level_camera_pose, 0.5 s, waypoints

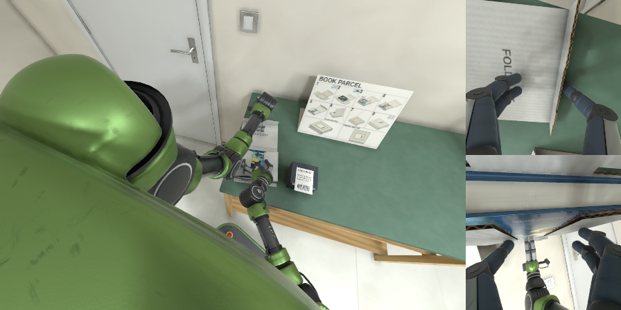R 110 763 389, -14 49 86, -99 -8 -12, 97, tips 0 -56 145, 12 62 145, -12 54 147. L 160 784 649, 0 100 0, 15 0 99, 65, tips 0 40 146, 12 -42 147, -12 -42 147. Base. Camera 810, 0 87 49, 100 0 0
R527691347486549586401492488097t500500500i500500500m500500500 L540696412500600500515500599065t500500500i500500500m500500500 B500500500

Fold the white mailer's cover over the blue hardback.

R528696347485552584401490489082t500501501i500493502 L540697415500600499515501599047t500491500i500510500m500510500
